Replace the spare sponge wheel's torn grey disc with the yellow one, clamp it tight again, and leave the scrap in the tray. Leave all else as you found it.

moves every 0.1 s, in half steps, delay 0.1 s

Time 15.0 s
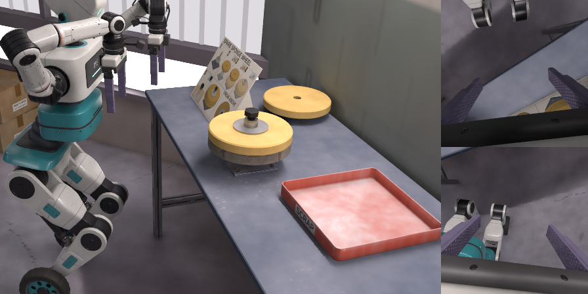C528 R424676657500600500491500400128e370614605 L451679728500600500509500600128e436623801

hold
R500496500 L500496500
R500484500e500484500 L500484500e500484500
R500470500e500468500 L500470500e500468500
R500458500e500460500 L500458500e500460500
R500450500e499458503 L500450500e499458498
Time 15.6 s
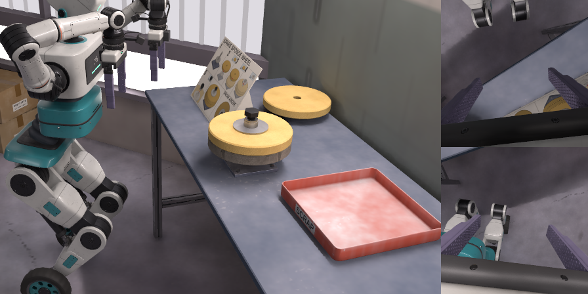C528 R424671657500600500491500400128e370610605 L451674729500600500509500600128e436620801

R500454500e499458503 L500454500e499458498
R500458500e500460500 L500458500e500458500
R500460500e500460500 L500460500e500460500
R500462500e500460500 L500462500e500460500
R500462500e500460500 L500462500e500460500
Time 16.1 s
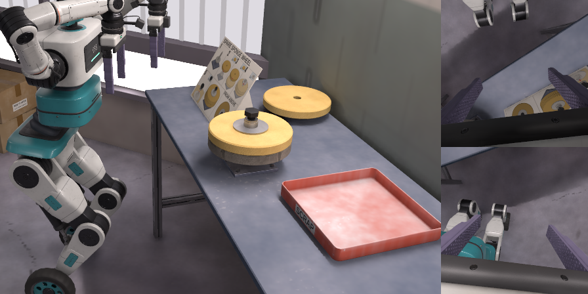C528 R424658657500600500491500400128e370599606 L451661728500600500509500600128e436608801

R500460500e500460500 L500460500e500460500
R500460500e500460500 L500460500e500460500
R500464500e500460500 L500462500e501462502
R500472500e501462497 L500472500e503464501
R500484500e503476497 L500486500e503476501
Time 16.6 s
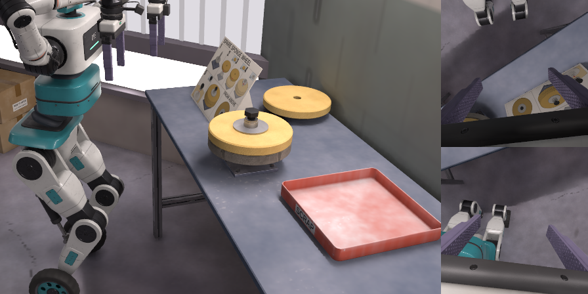C528 R424648657500600500491500400128e370588606 L451651728500600500509500600128e436597801

hold
hold
hold
hold
hold
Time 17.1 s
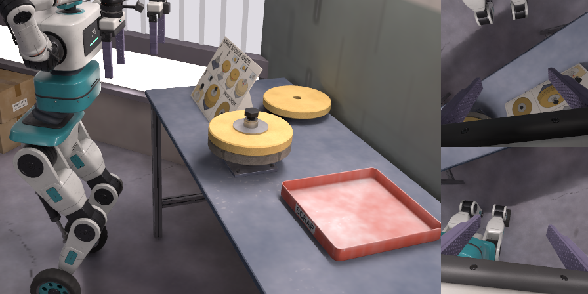C528 R424647657500600500491500400128e371585605 L451650728500600500509500600128e436594801

B500500497
B500500490
B500500480
B500500469
R499500498 B500500460
B500500451
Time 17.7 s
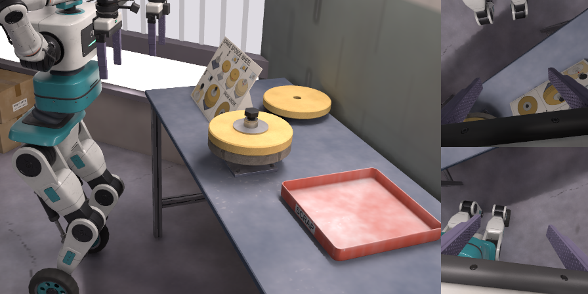C528 R421647654500600500485500401128e364585605 L451650723500600500515500599128e441594796

L499500498 B500500444
R497500499 B500500437
B500500432
B500500427
B500500424
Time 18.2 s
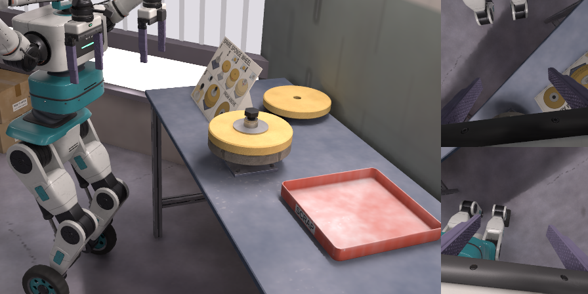C528 R403647641500600500463500407128e337585606 L449650702500600500537500593128e455594776

B500500422
B500500422
B500500423
L500498500 B500500425
B500500428
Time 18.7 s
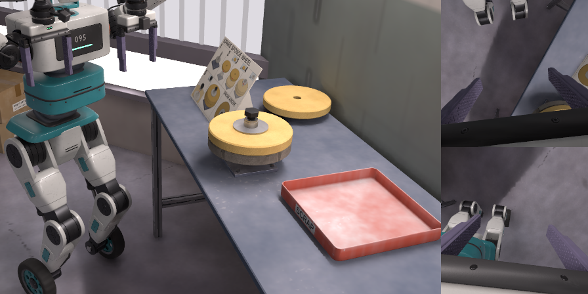C528 R377647631500600500437500422128e303585617 L439650676500600500562500578128e467594745

B500500433
B500500439
B500500447
B500500455
B500500463
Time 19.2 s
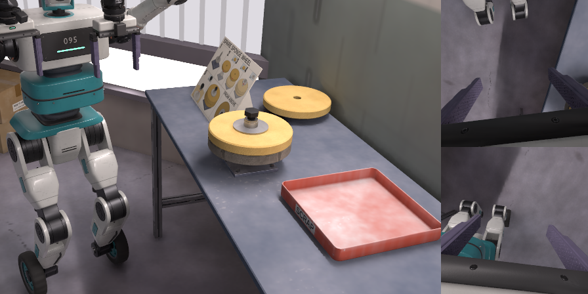C528 R354647629500600500420500440128e279585634 L424649657500600500580500560128e469594717

R502500499 B500500473
B500500483
R503500501 L503500501 B500500493
B503500499
B508500500
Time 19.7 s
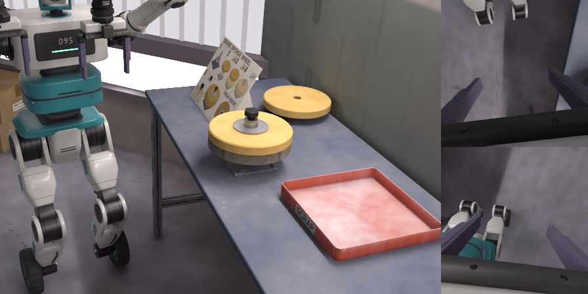C528 R346647630500600500415500447128e272585641 L419649652500600500585500553128e468594707

R501500497 B515500500
B521500500
B527500500
B533500500
B539500500
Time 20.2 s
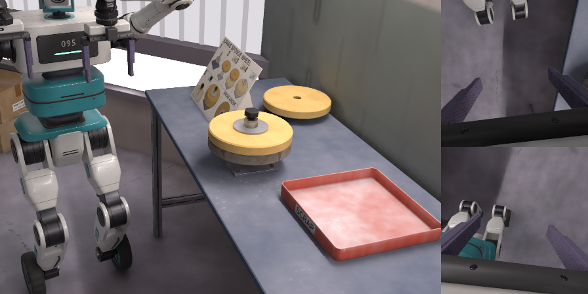C528 R351647622500600500415500447128e277585634 L423649644500600500585500553128e473594699

B544500500
B549500500
B553500500
B557500500
B561500500
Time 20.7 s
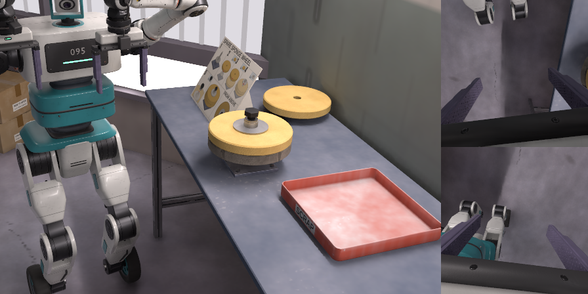C528 R364647601500600500415500447128e290585612 L437649623500600500585500553128e486594678

B564500500
B566500500
B569500500
B570500500
B571500501
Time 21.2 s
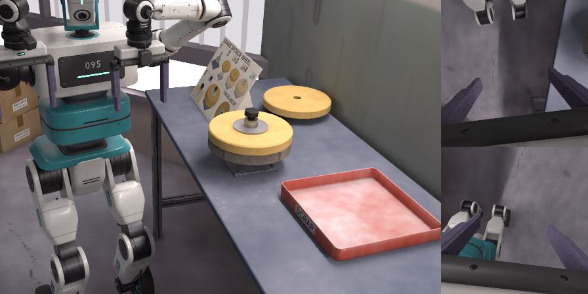C528 R383647570500600500415500447128e309585582 L456649592500600500585500553128e505594647

B571500501
B571500500
B571500500
B569500500
B567500500
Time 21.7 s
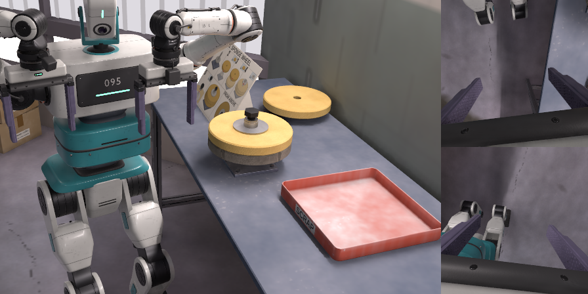C528 R404647536500600500415500447128e330585548 L477649558500600500585500553128e526594614

B565500500
B562500500
B558500500
B554500500
L499500503 B550500500
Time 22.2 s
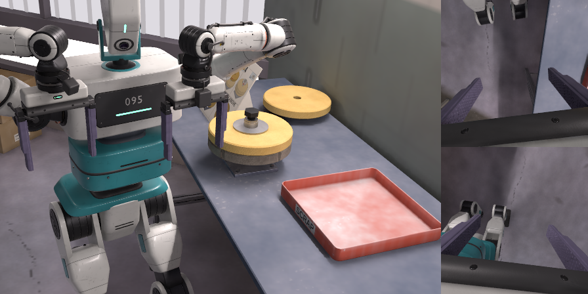C528 R423647506500600500415500447128e349585518 L496650528500600500585500553128e545594584

B546500500
B541500500
B535500500
B529500500
B523500501
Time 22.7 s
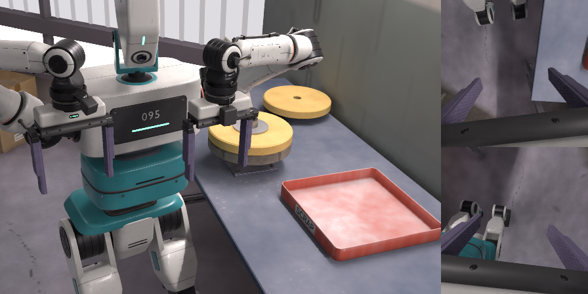C528 R436647485500600500415500447128e362585497 L509650507500600500585500553128e558594563

B517500501
B510500500
hold
B501500503
B500500511
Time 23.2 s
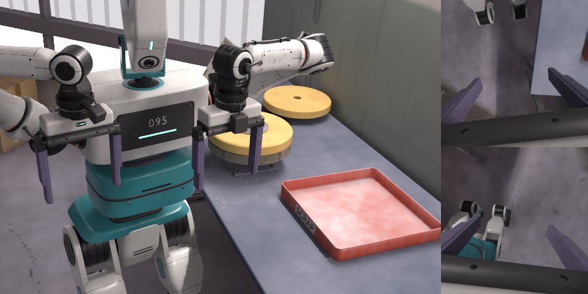C528 R440647478500600500415500447128e366585490 L513650500500600500585500553128e562594556

B500500520
B500500528
B501500536
R502500499 B501500543
L503500501 B500500550
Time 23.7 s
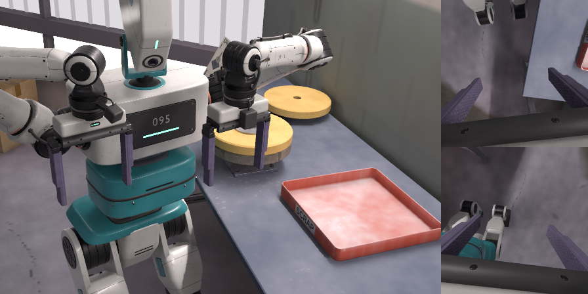C528 R448647478500600500420500440128e374585483 L519649506500600500580500560128e563594566

B500500556
B500500562
R501500502 B500500567
B500500572
B500500575
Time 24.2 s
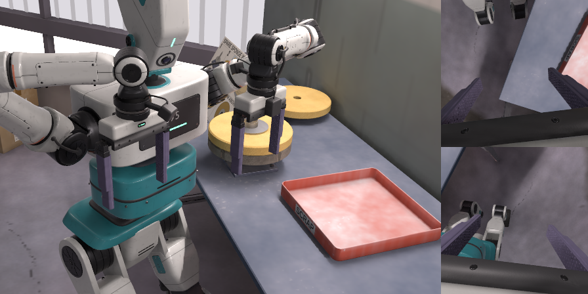C528 R470647479500600500435500424128e396584468 L532649523500600500565500576128e562594591

B500500577
B500500579
B500500581
B500500581
B500500579
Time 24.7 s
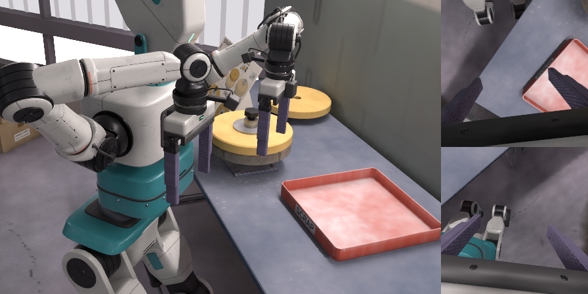C528 R496647489500600500461500408128e429584456 L542649549500600500539500592128e551594623

B500500577
L500500500 B500500575
B500500572
B500500568
B500500562
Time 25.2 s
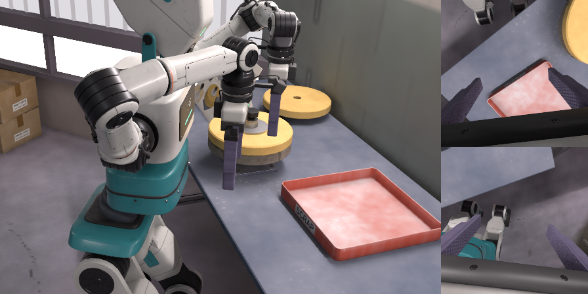C528 R518647506500600500490500401128e464584454 L545650577500600500510500599128e531594650

B500500556
B500500550
B500500544
B500500536
L499500498 B500500528
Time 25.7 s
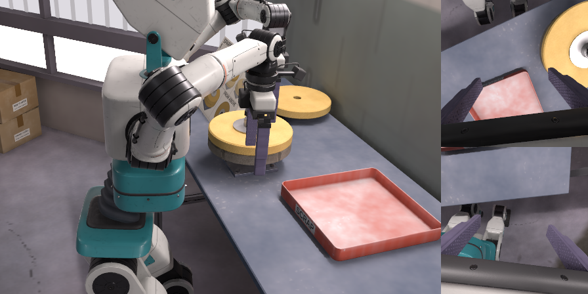C528 R530647521500600500511500401128e488584459 L542650596500600500489500599128e513594664

R499500498 B500500520
B500500512
L501500497
hold
hold
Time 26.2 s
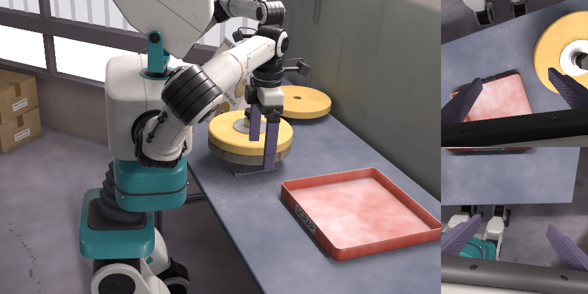C528 R533647526500600500518500402128e495585462 L540650602500600500482500598128e507594668

hold
hold
R502498499500502500500
R506496493504508499500
R511492485507518497500
R516486476512530497500
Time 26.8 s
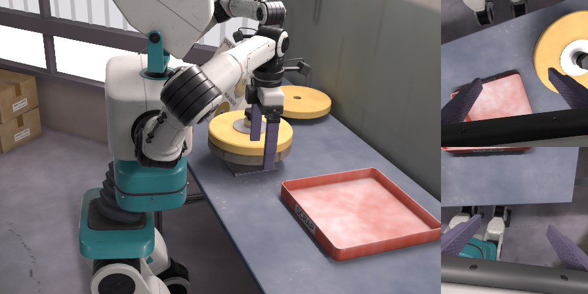C528 R534646526500600501515501401128e495585461 L540650601500600500482500598128e507594668

R522480470518540497500e471528466
R526480462523548497500e466538460
R526480457525556498500e467552455
R528484452531560503500e471566454
R530488451535562507500e477576453
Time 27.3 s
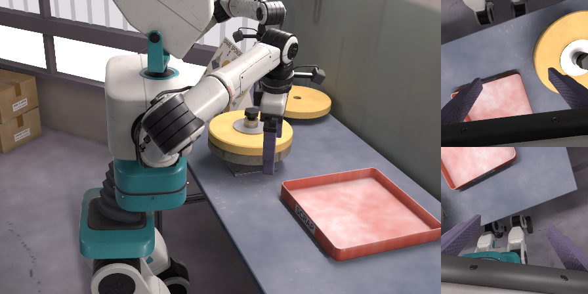C528 R540641517506598519475520405128e487595450 L540650601500600500482500598128e507594668

R530496456538562513500e485582458
R530504462540560518500e497588465
R530510473539554523500e510592472
R532516487539548527500e523588482
R533522502537542533500e535586490
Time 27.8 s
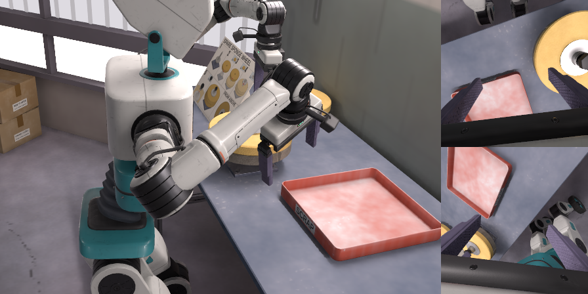C528 R548641506512586549425540447128e485620439 L540649601500600500482500598128e507594668

R533522513531534535500e543580500
R531522524527528534500e551568508
R528520536522522534500e557562514
R525516542516516530500e557546518
R521510541510510526500e553528520
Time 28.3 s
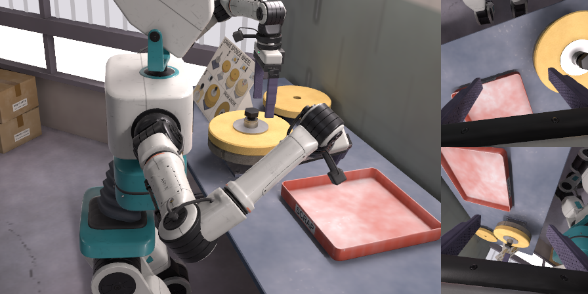C528 R557646511504572570403521485128e498641440 L540650601500600500482500598128e507594668

R516506539507508523500e547520520
R513504533505506517500e538518519
R510504526503504514500e525512514
R506504515e514504507
R502500506501500502500e503502501
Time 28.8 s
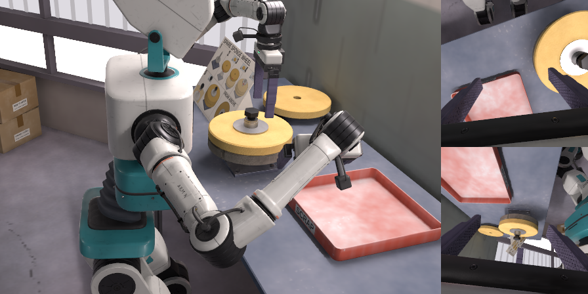C528 R561648520495567574400501492128e510647445 L540649601500600500482500598128e507594668

hold
hold
R500500500
L500500500500502500460
R503504512497508508500 L499502507500514500460
R504510526494518517500 L499506518500532500460
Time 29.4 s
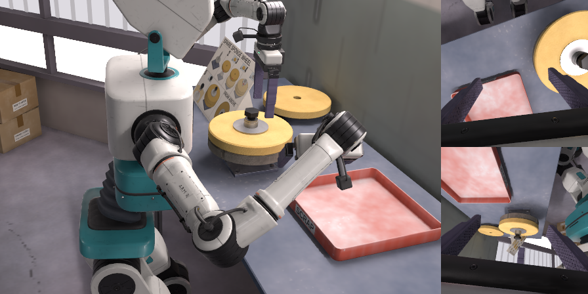C528 R562649521494567574400500492128e510648445 L540650601500600500483500599128e507594668

R507518545490530530500 L500510532500556500500
R512522558488540539500 L499512541500576500460
R514526568484546545500 L499512546500586500474e496534538
R512528573482550551500 L498514548500592500500e492532538
R511530575482554552500 L496514549500594500500
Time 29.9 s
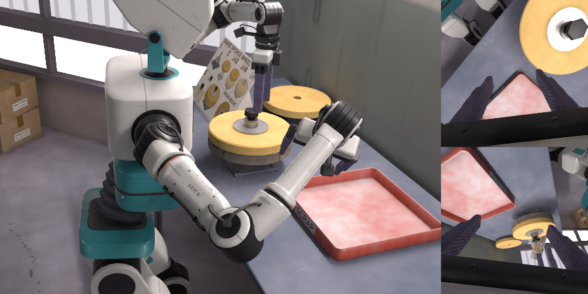C528 R564654534495573568407471524128e520649451 L539652610500600500539500592071e507602676

R512530577482554552500 L497514551502592499500e486532536
R512528577482554552500 L498514548502592499500e477516533
R511528575482554552500 L498514548502594499500e476516531
R514528576483556548500 L498512548500594500500e471510531
R514528576479560545500 L498514548500592500500e473514530
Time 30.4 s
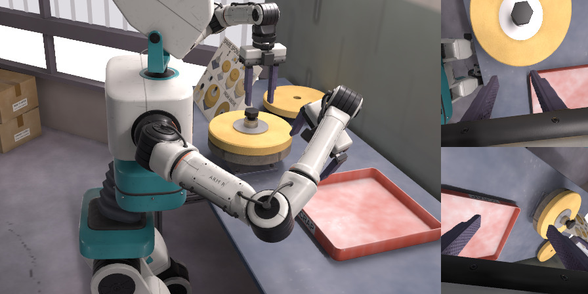C528 R567662555487581558455443569128e536648467 L539656624500600500596500527062e501609686

R514528576478562541500 L498512548502592499500e480526530
R514530576476562538500 L498514548502594499500e474520528
R514530576476562536500 L498514548500594500500e468514528
R513528575476564536500 L496512549500594500500e472520526
R513526575476564536500 L496514549502594499500e477528524
